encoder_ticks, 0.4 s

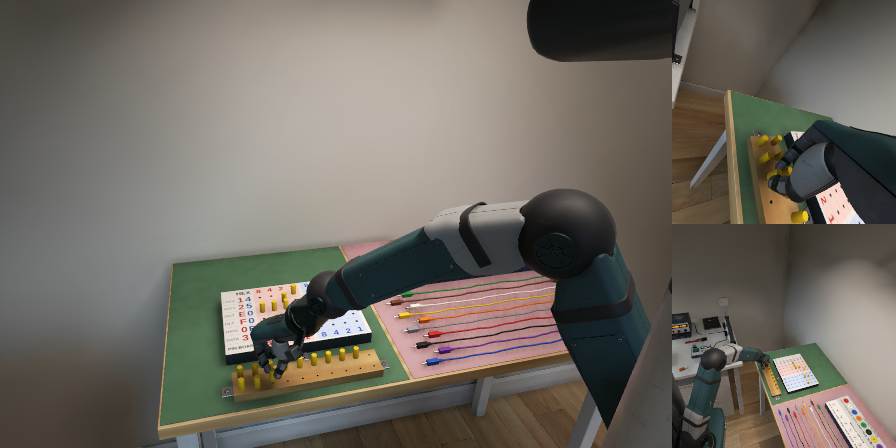R joints -55 24 106 13 0, 382 487 55, 0 0 -100, 58 82 0, 1, tips 15 35 124, 16 57 125, 7 44 73. Torso joints 488. Camera -274 411 692, 89 -5 -45, -4 -100 3
1422,2325,3251,2194,2052,1,15,35,124,16,57,125,7,44,73,488

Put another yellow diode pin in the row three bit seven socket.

1439,2315,3190,2265,2047,0,16,48,119,18,45,120,7,43,69,488
